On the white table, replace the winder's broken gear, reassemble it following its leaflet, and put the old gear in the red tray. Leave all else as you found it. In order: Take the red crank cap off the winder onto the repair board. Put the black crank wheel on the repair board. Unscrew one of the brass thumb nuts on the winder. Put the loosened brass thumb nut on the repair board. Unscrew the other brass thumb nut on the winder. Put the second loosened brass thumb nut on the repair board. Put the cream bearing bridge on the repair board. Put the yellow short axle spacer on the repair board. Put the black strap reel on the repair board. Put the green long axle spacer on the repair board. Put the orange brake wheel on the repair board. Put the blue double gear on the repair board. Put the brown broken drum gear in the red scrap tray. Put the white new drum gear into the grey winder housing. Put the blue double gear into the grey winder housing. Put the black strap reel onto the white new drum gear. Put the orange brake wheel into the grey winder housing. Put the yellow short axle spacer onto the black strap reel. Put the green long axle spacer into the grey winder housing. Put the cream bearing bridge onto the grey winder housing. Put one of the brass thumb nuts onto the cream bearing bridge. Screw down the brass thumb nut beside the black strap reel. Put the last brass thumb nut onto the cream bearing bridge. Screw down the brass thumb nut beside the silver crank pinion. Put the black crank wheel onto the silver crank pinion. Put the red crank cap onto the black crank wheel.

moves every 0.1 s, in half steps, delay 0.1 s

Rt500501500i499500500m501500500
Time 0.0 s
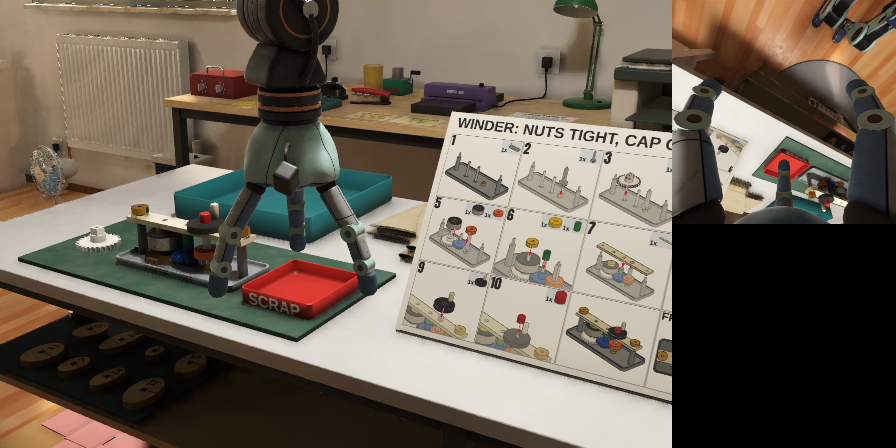C518 R487573437501600500413500550142t500418647i571541647m429541647e433450406

R495500507500506500500t500512500i490494500m510494500
R489498519500518500500
R480496539500536500500t500511499i491495499m509495499
R470494561500554500500t500507499i491495499m509495499
R463492574500566500500t500506500i490495500m510495500
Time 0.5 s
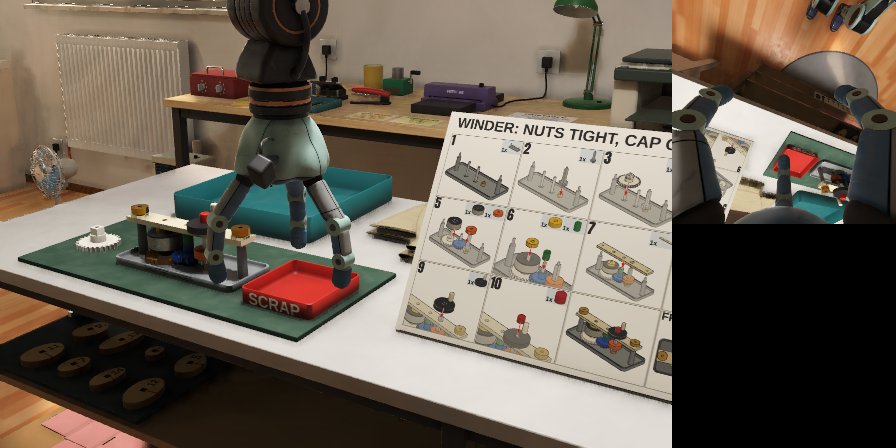C518 R483573443501600500425501566121t500431647i560534647m440534647e432450408

R460492577500570500500t500505500i490494500m510494500
R458492581502572501500t500505500i489494500m511494500
R459492579501572503500t500507500i490494500m510494500
R459492579501574503500t500508500i490494500m510494500
R460492577500572500500t500509500i490494500m510494500
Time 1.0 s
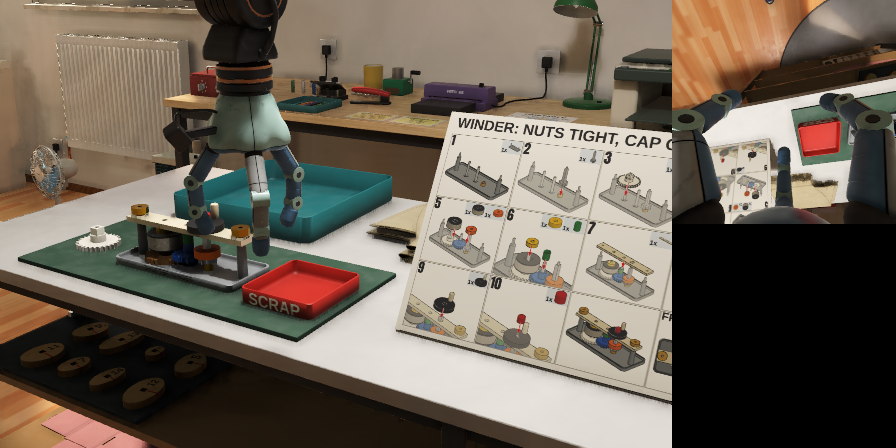C518 R473571464500600500481501598092t500441646i544526647m456526647e428451415

R463492574500566500500t500509500i490494500m510494500
R470494561502554501500t500509500i490494500m510494500
R478496545502542501500t500510500i490494500m510494500
R486496527502526501500t500512500i490494500m510494500
R493498514502514501500t500512500i489494500m511494500
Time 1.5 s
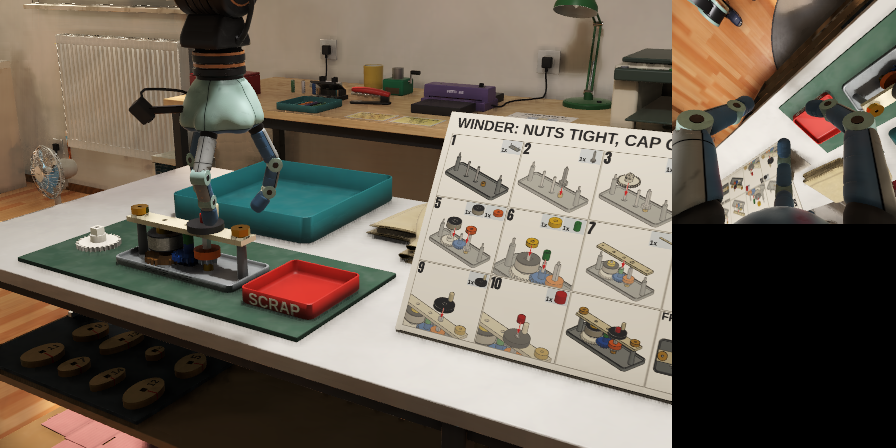C518 R464569480500600500531500595059t500455647i530517647m470517647e426454422

R496500505t500512500i490494500m510494500
Rt500512500i495497500m505497500
Rt500512500i496498500m503498500
Rt500501500i497498499m503498499
Rt500501500i499499500m501499500
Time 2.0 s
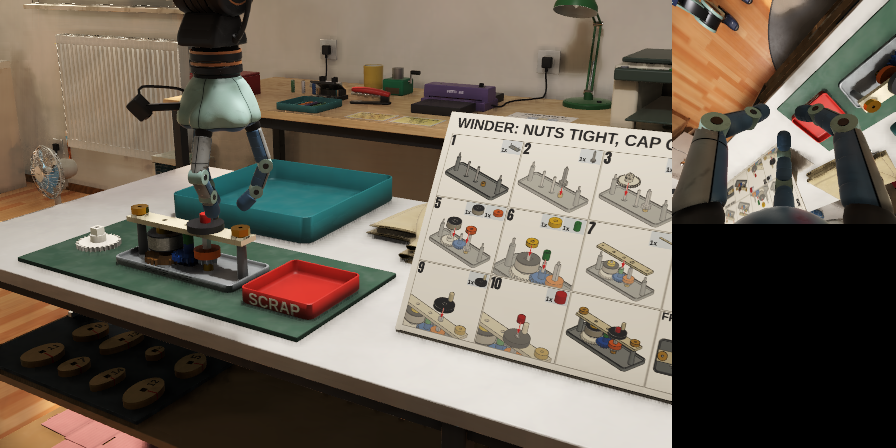C518 R464569482500600500534500594031t500474647i519511647m480511647e425454423

Rt500502499i497498499m503499499
Rt500509498i493496497m507496497 B501501500
Rt500505500i501500500m499500500 B504505499
Rt500501500i498499499m502499499 B508511498
Rt500499501i504503502m496502502 B511517497
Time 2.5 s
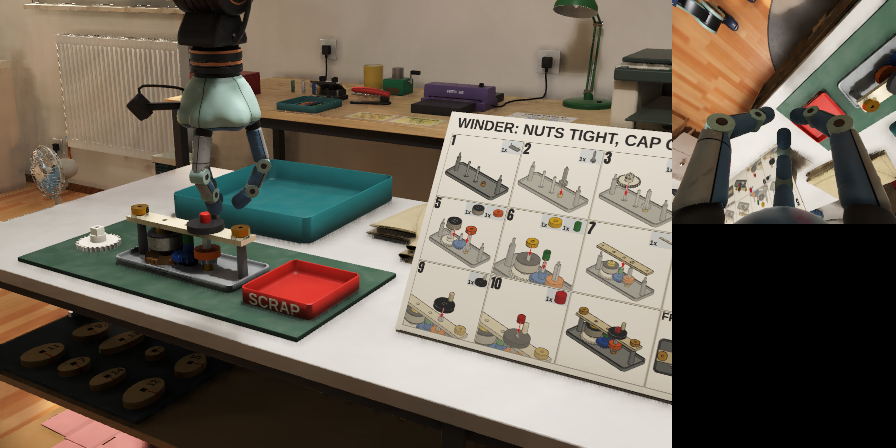C518 R463569483500600501535499594022t500479646i516509645m484509645e425454424

B514522497
Ri503502501 B518526496
B521529496
B522532495
B523534495
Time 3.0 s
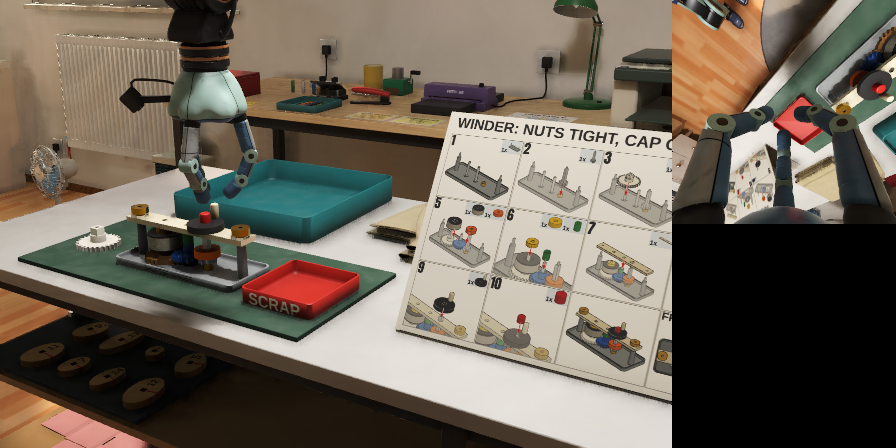C518 R458569497500600500536500593027t500478646i519511647m482510647e419454437

B525536494
B526537494
B525537494
B524535495
B522532495
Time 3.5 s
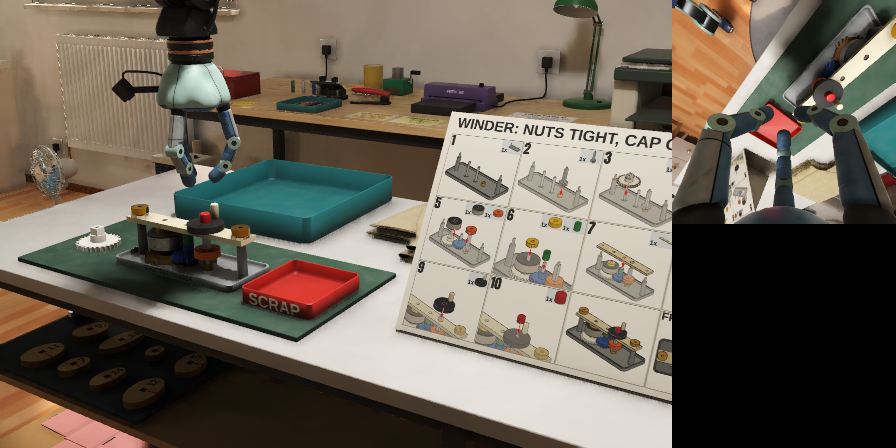C518 R449569519500600500538500593027t500478646i519511646m482510647e409454462

B520529496
B518526496
B516522497
B512517497
B508513498
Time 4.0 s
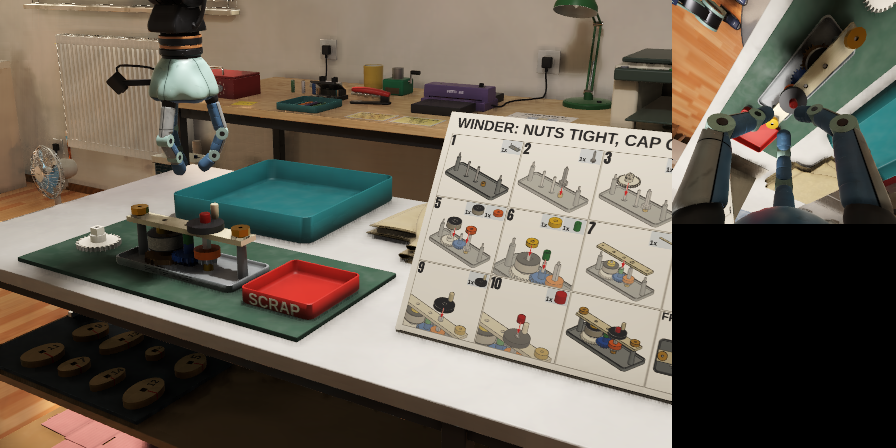C518 R444569533500600500539500592027t500478646i519511646m482510647e403454476

B504507499
hold
hold
R506514500500504500500
R511530504500510500500
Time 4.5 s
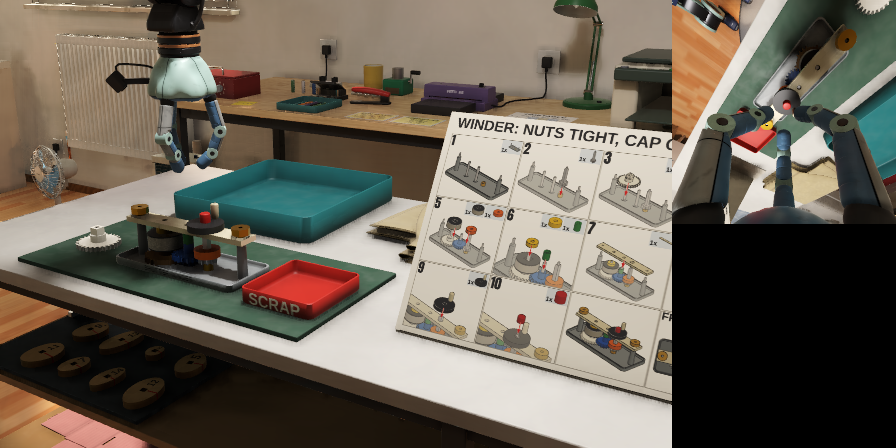C518 R444569534500600500540500592027t500478646i519511646m482510647e402454478

R519548507500518500500
R523558508500522500500
R519548507500518500500
R511532504500512500500
R506514502
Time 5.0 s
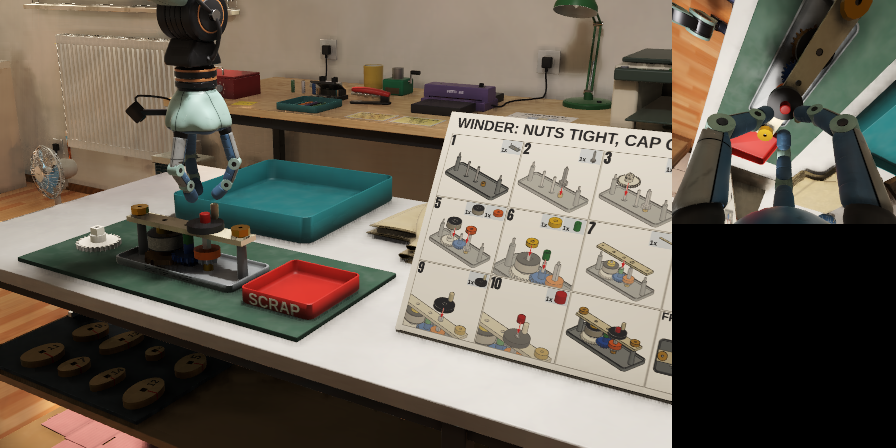C518 R449582536500600500554500584027t500478646i519511646m482510647e409462485

hold
R501500498
hold
R500502500
R498508499
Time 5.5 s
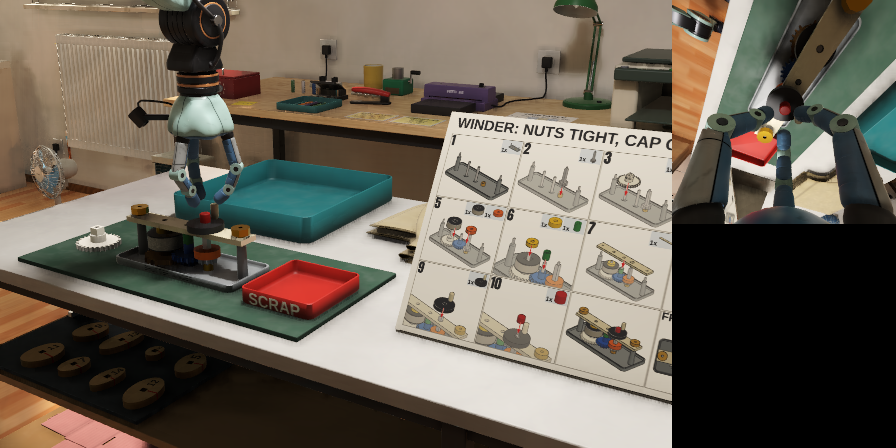C518 R449582536500600500554500584027t500478646i519511646m482510647e409462485

R498516499
R498524499
R498530499
R498524499
R500516500
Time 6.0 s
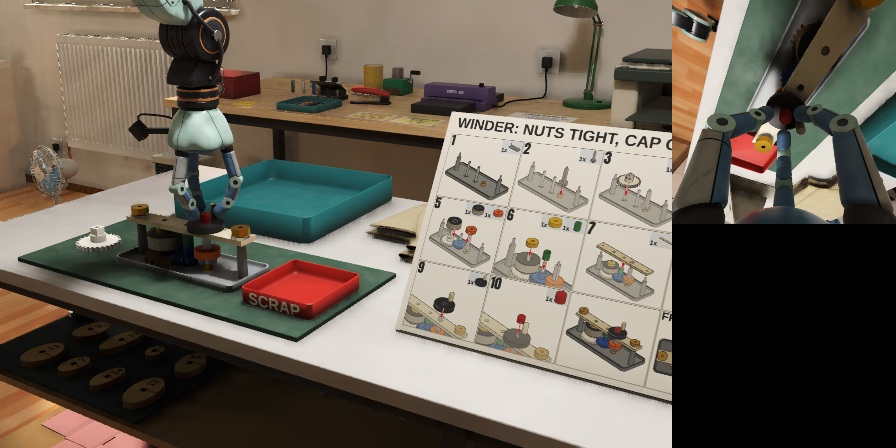C518 R449588536500600500554500584027t500478646i519511646m482510647e411465487

hold
hold
Rt500505500i496497500m505497500
R500500500500502500500
Rt500505500m505497500
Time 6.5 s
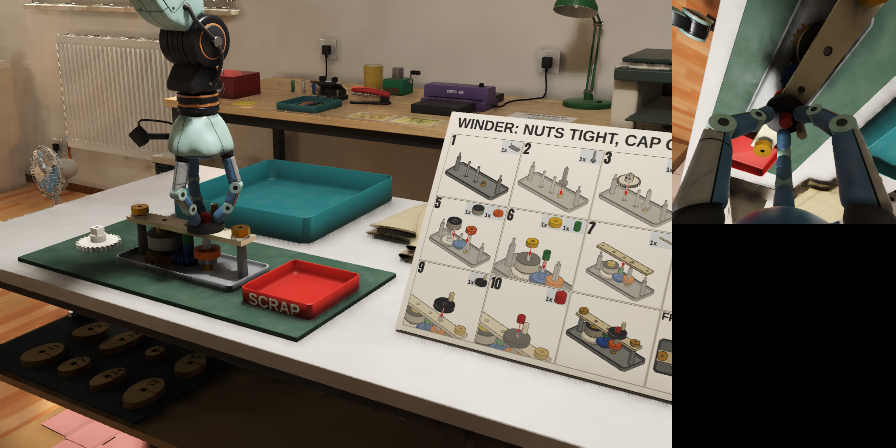C518 R449589536500600500555500584021t500482646i516509647m484509647e411465487

Rt500505500i496498500m505497500
Rt500505500i496498500m505497500
Rt500505500i496498500m505497499
Rt500505500i499500500m501500499
Rt500506497i490495495m511494494
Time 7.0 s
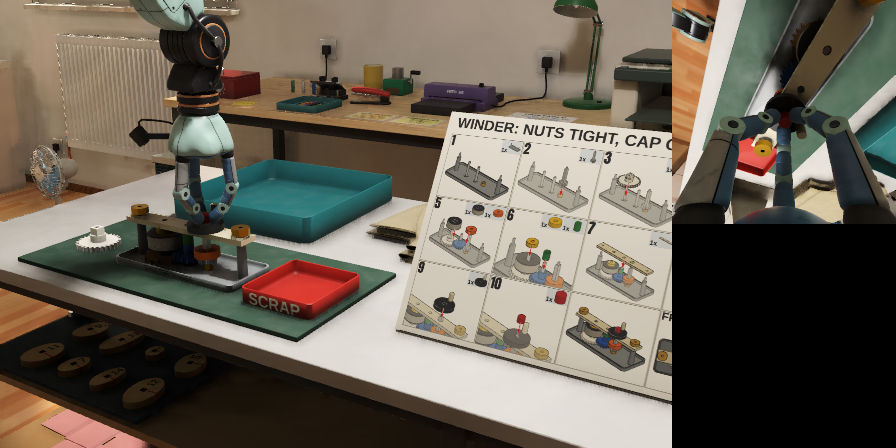C518 R449589536500600500555500583012t500487647i514508647m488507648e411465487

Rt500513492i481489488m520489487
Rt500518488i474484481m527484480
Ri475485482m526486481
Ri475486482
Rm525487482
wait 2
R500498500
R500496500
R500492500
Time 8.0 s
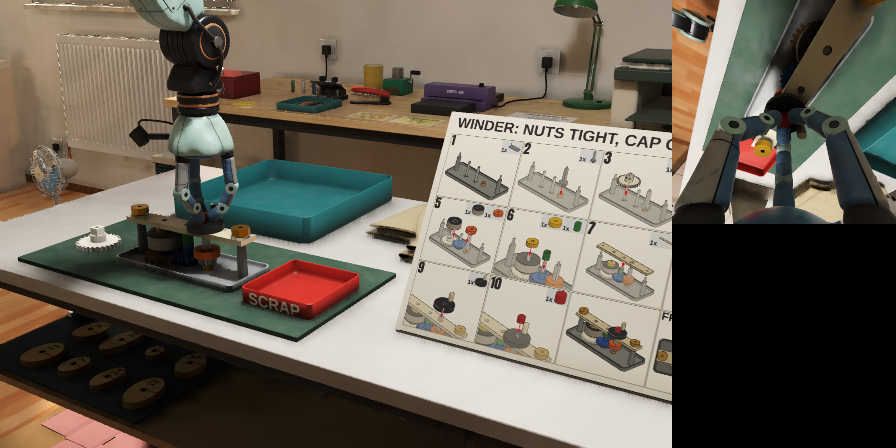C518 R449589536500600500555500583009t500489646i513507646m490505646e411465487

R500488500
R500488500
R500488500
R500488500
R500488500
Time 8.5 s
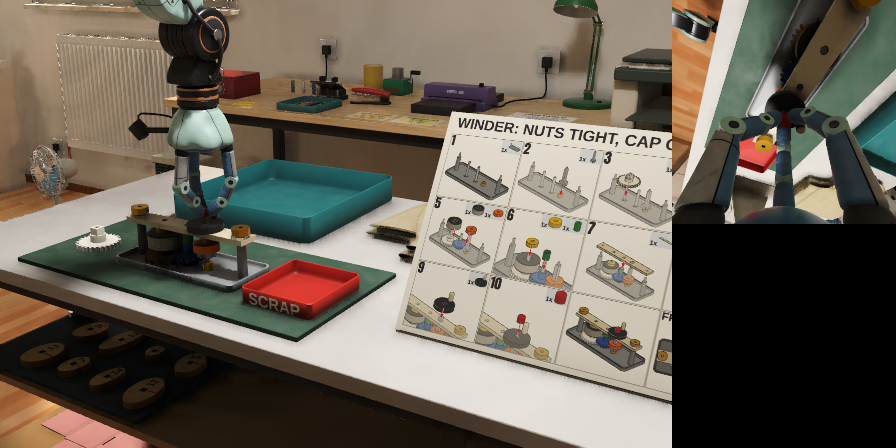C518 R449586536500600500555500583009t500489646i513507646m490506646e410464486

R500488500
R500488500
R500488500
R500488500
R500488500
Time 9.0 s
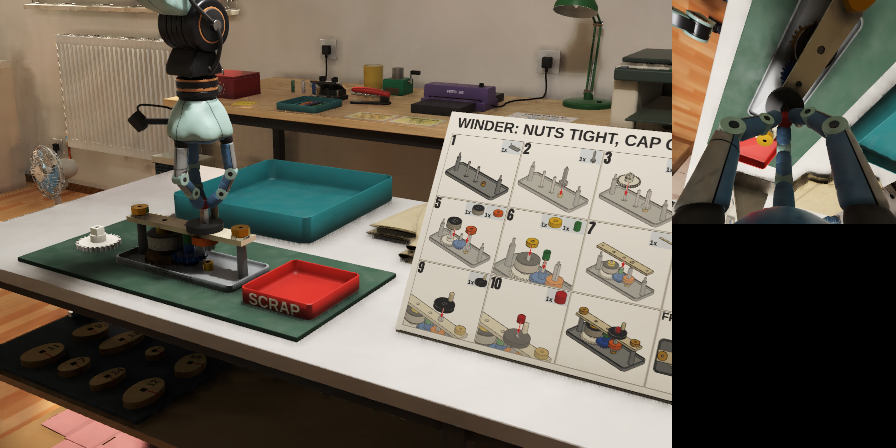C518 R449584536500600500555500583009t500489646i513507646m490505646e409463485

R500486500
R500488500
R500492500
R500496500
hold
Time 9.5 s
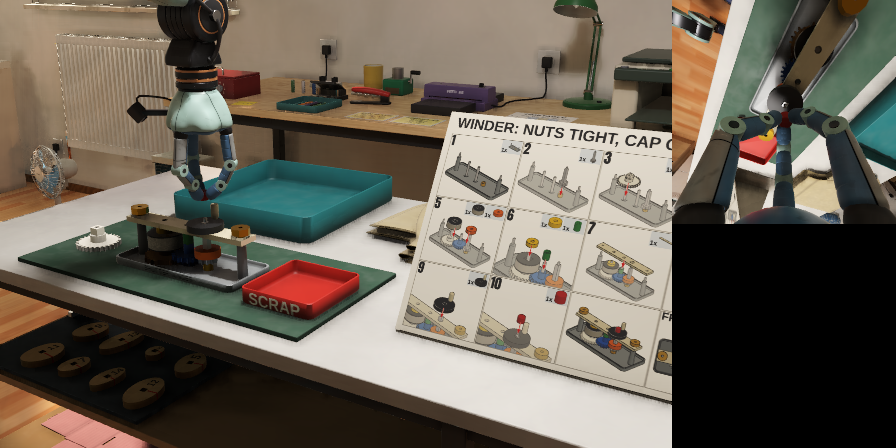C518 R449581536500600500555500583009t500489645i513507646m490506646e409461484

hold
R501506490i474487482m525488483
R504516478
R508530460
R511542445
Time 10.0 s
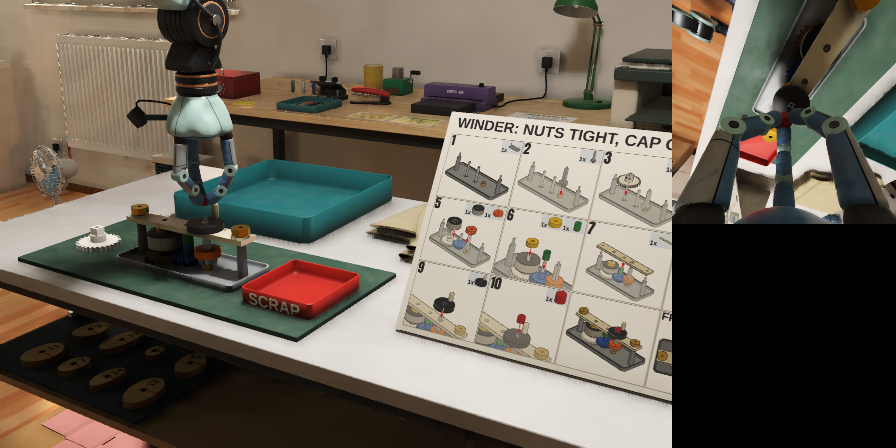C518 R449583533500600500555500584009t500489645i512507646m490506646e409461484

R512552430
R514556424
R514556426
R512554432
R510550442
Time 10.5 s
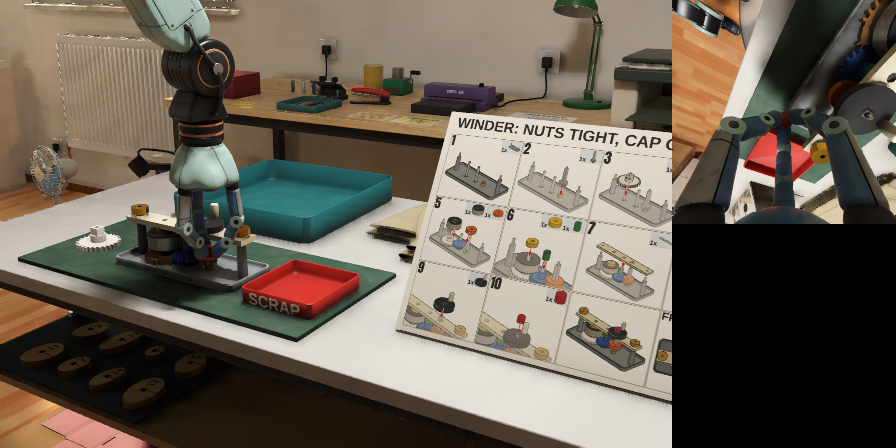C518 R453599512499600500555500583009t500489645i512508646m490506646e417464480

R508546454
R505540468
R504534482
R503524492
R501516498t500516490i474485481m526488482
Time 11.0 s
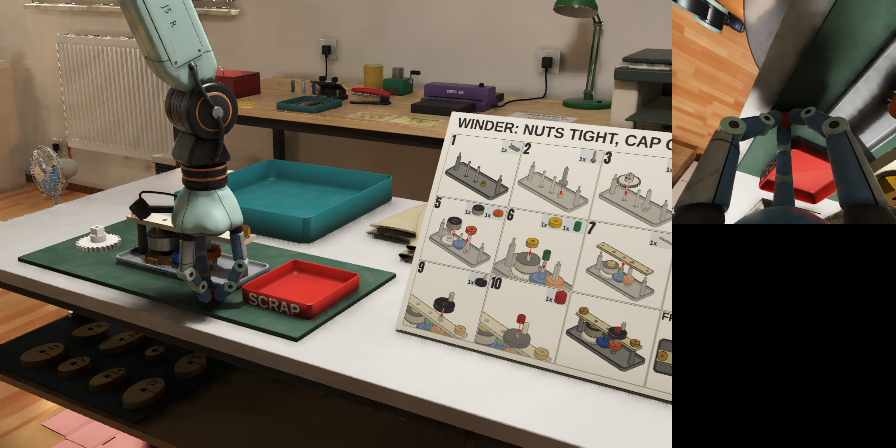C518 R455609505500600500555500584009t500489645i512508646m490506646e423469481

hold
hold
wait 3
R499500502
hold
hold
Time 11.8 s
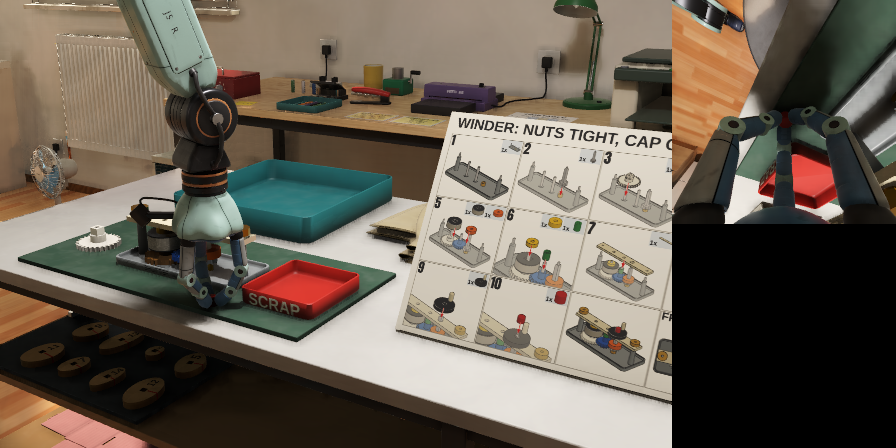C518 R454610505500600500555500583009t500489645i513507646m490506646e423469482

hold
Rt500508496i486492492m514494493
Rt500501500i499500500m501500500
Rt500498500i502501500m498501500
Rt500496500i503502500m497502500
Rt500492500i505503499m493504499
Rt500492500i505503499m492504499
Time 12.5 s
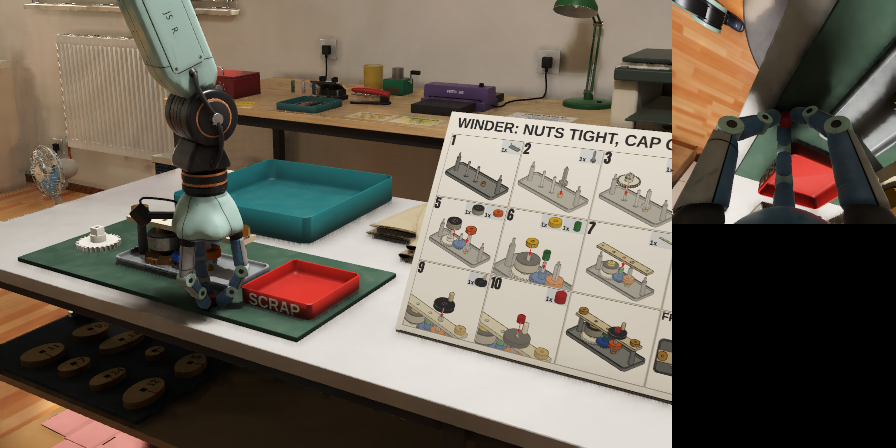C518 R454610505500600500555500584014t500486646i515509647m488507647e423469482

Rt500495501i503502500m495503500
hold
R500494500
R500484500
R499464502
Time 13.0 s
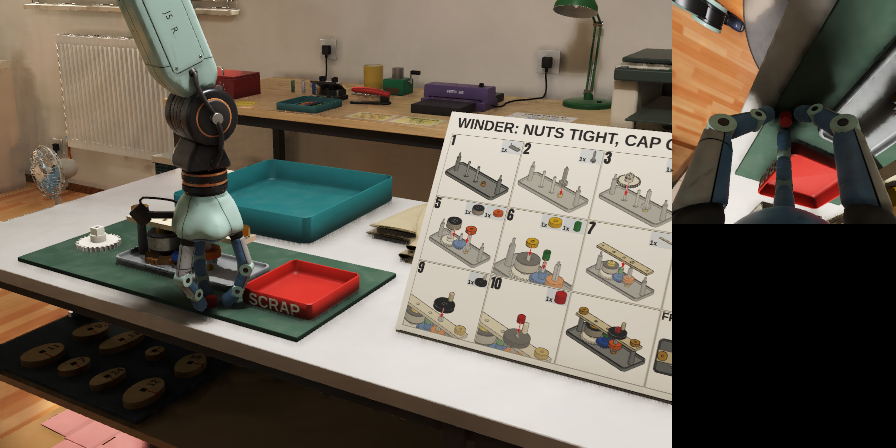C518 R454609505500600500555500583027t500479647i519511646m481511647e422468481

R499440504
R498422512t500488500i510506500m490506500
R496414524t500480500i516509500m483509500
R493418542
R489434560
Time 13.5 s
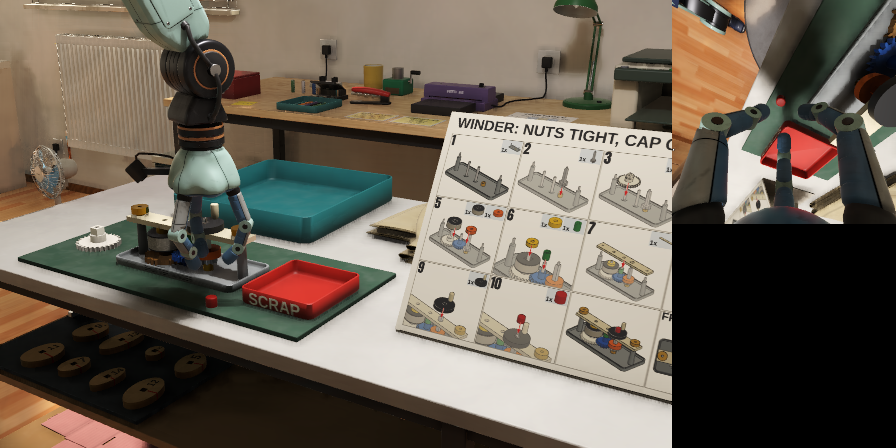C518 R454590509500600500555500583053t500465647i529517647m471517647e412457475

R486458576
R485474590i502501500
R484490586
R486498574
R491502554
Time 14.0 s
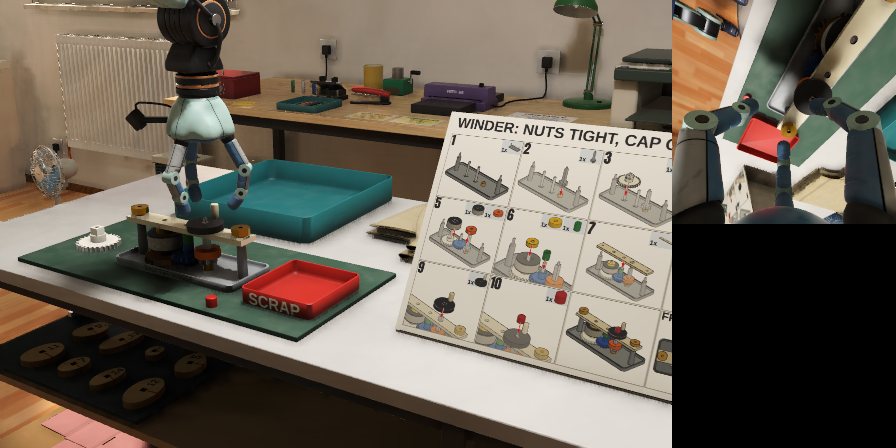C518 R450581530500600499555500583066t500459647i535520647m464520647e409460482

R495508532
R496508516
R498504506
hold
hold
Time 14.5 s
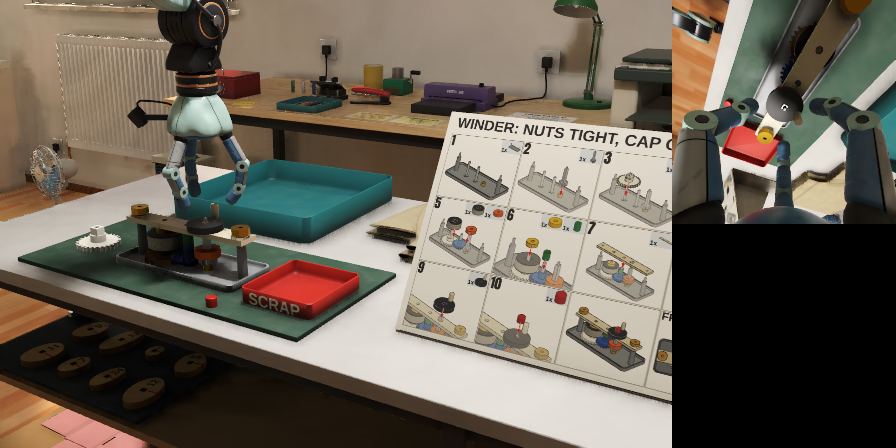C518 R449582536500600500555500583066t500459647i535520647m464520647e409462485

R500512500
R500524500
R500536500
R500540500
R500534500
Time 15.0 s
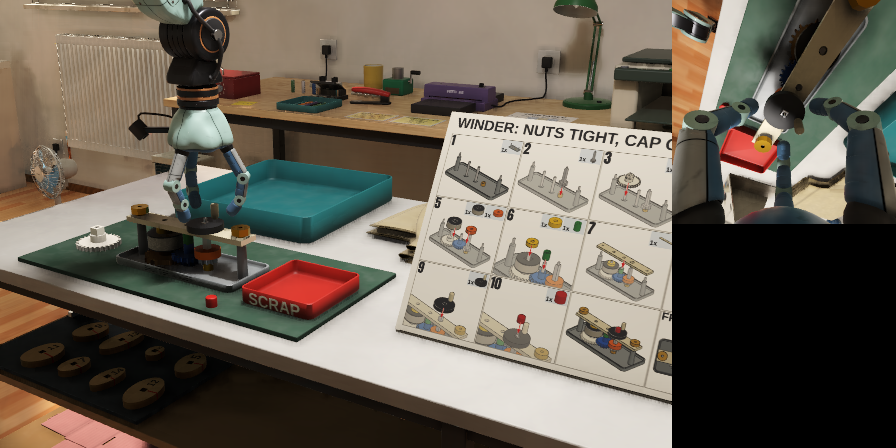C518 R449589536500600500555500583066t500459647i535520647m464520647e411466488

R500522500
hold
R500502500
Rt500505500i496498500m505498500
hold
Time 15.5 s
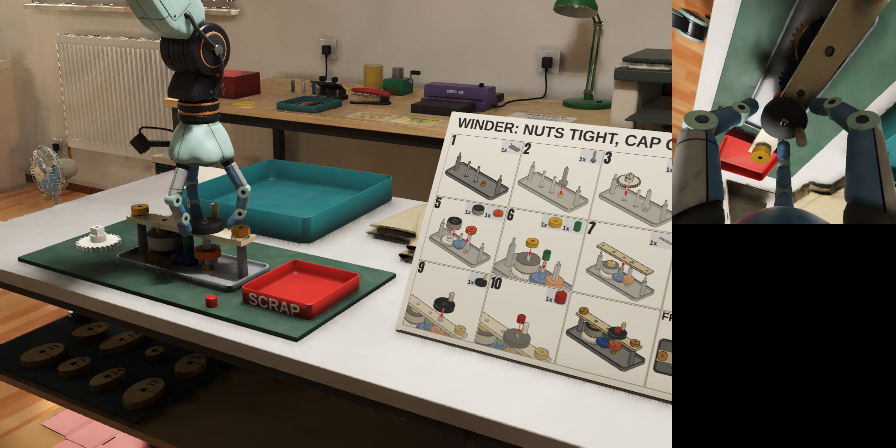C518 R449592536500600500555500583066t500459647i535520647m464520647e412467489

Rt500505500i496498500m505498500
Rt500505500i496497500m505497500
Rt500505500i496497500m505497500
Rt500505500i496497500m505497500
Rt500503499i497498499m504498499
Rt500507497i491495497m510494496
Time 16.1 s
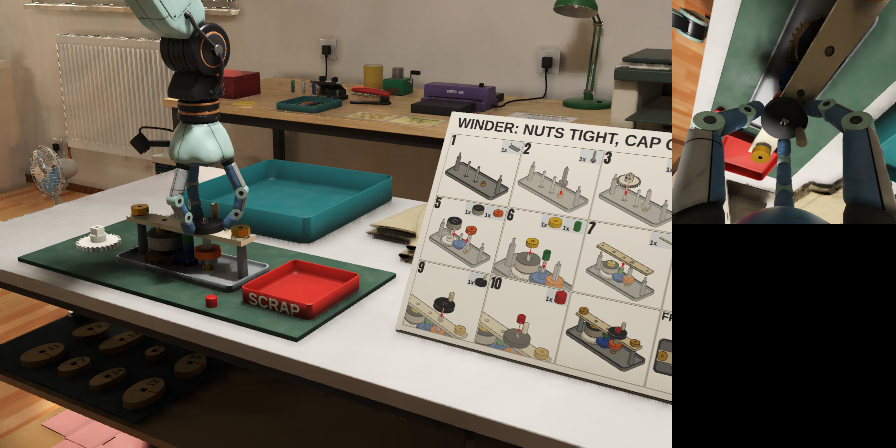C518 R449592536500600500555500583053t500466647i530517647m470517647e412467489

Rt500512496i485492495m515491494
Rt500513496i484491494m516490494
R500498500m515491494
R500488500
R500478500
R500474500
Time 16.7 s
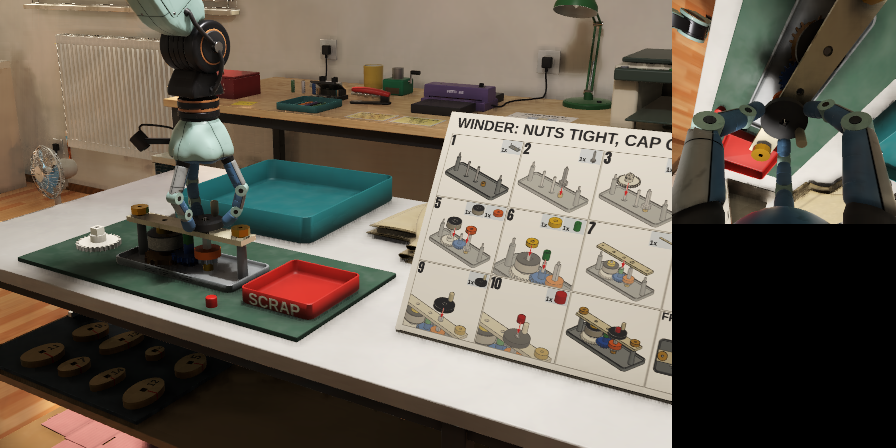C518 R449591537500600500555500583050t500467646i529517646m471516646e412466488

R500476500
R500484500
hold
hold
hold
R509496503
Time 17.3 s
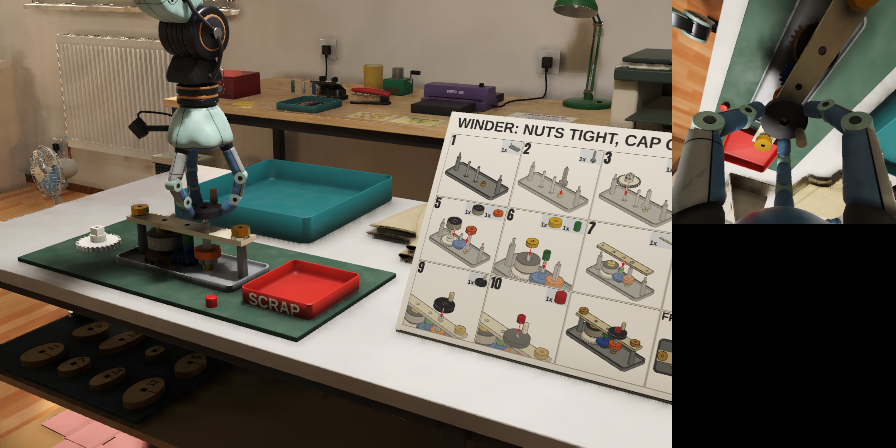C518 R449586536500600500555500583050t500467646i529517646m471516646e410464487

R525494507
R552506514
R577520521
R592530527
R598536529
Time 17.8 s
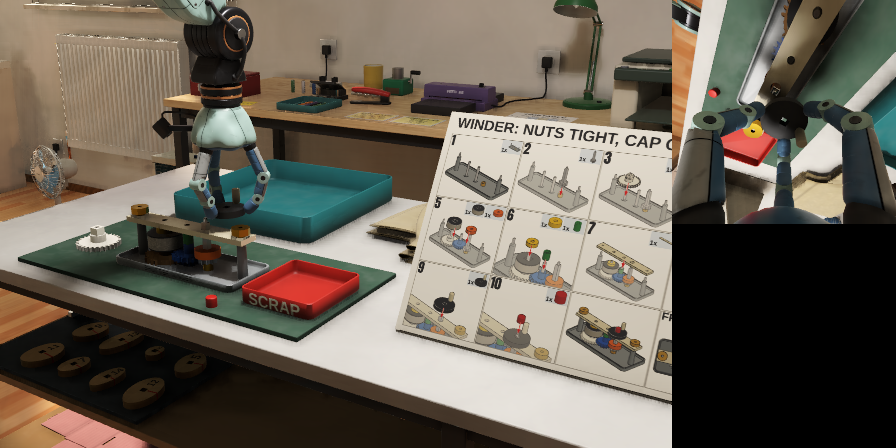C518 R459588539499600500555500583050t500467646i529517646m471516646e416470489

R599542527502498501500
R593544525
R579550522
R562554518
R538554512
